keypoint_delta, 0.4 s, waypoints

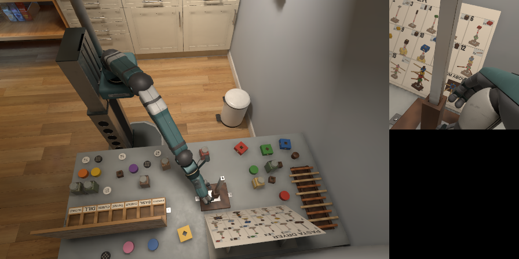R 107 1012 249, 49 87 0, 10 -6 -99, 41, tips 15 18 125, 21 75 126, 4 75 125. Base. Camera 1115, 3 86 51, 100 -3 0

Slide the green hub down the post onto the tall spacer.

R491453515420522514445530529t500499499i500500500m500500500 B500500500
